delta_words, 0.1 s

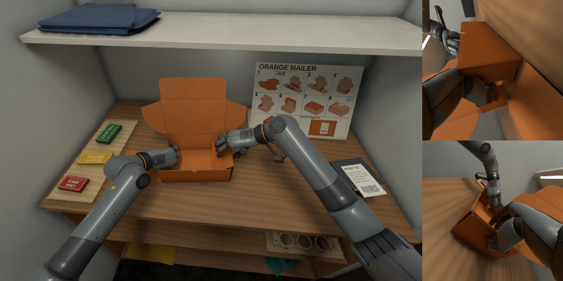R 59 527 445, -31 93 19, -95 -32 2, 36, tips 17 22 123, 26 75 125, 6 74 125, -15 69 121. L -158 557 474, -6 55 83, -100 2 -8, 0, tips 15 -37 124, 24 -53 125, 6 -52 124, -13 -51 121. Base. Head 0 46. Camera 597, 0 72 70, 100 0 0

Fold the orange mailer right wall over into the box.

R right 3 down 10 away 5 tipaway 6 cw 2 tipright 6 close 9t500506499i500495500m500498499r500500500 L down 8 away 2 tipaway 1t501488496i499509497m500502499r500501499 B500500500
